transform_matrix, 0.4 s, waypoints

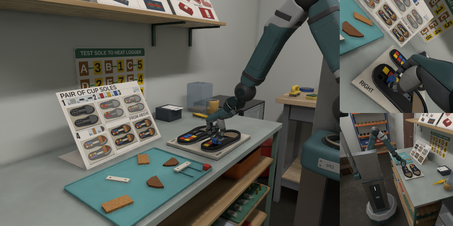R 28 -448 60, -9 -1 -100, 2 -100 0, 7, tips 15 31 124, 15 62 125, 7 45 63. Base. Camera 889 52 422, -73 -64 -25, -66 75 0
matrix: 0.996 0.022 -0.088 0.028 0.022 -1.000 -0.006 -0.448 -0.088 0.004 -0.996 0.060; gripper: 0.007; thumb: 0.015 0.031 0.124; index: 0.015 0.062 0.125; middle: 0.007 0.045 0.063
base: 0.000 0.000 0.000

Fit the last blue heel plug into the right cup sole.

matrix: 0.998 -0.004 -0.070 0.028 -0.005 -1.000 -0.011 -0.447 -0.070 0.012 -0.997 0.050; gripper: 0.000; thumb: 0.016 0.042 0.121; index: 0.017 0.051 0.122
